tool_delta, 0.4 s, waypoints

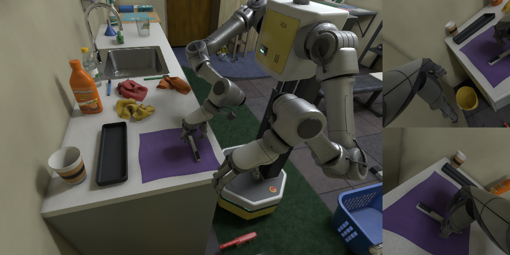R 26 555 549, 0 100 -1, -97 0 -24, 12, tips 16 30 122, 18 71 124, 7 47 80, -11 44 71. L 142 474 327, 0 100 0, 97 0 26, 104, tips 9 10 133, 25 -112 135, 6 -113 135, -11 -113 131. Base. Camera 1505, 2 66 75, 100 -3 0

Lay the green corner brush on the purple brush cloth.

R359515429501500458499t500500500i500500500m500500499r500500499 L501500500500500500500
